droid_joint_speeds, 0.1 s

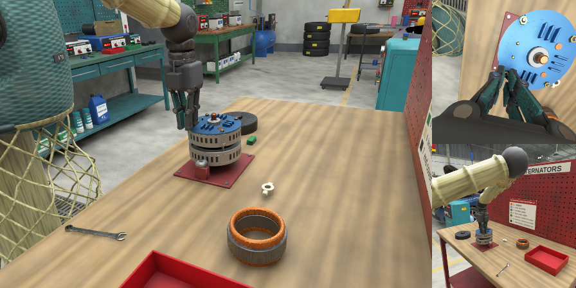R joints 125 47 43 117 -77 -63 -11, 654 -240 154, 1 0 -100, 93 -36 1, 9. Torso joints 702. Camera 802 -954 424, -10 90 -42, 100 9 -4

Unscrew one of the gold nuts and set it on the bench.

[0.16, 0.05, -0.01, 0.06, 0.10, -0.09, 0.05, 0.94, -0.001]
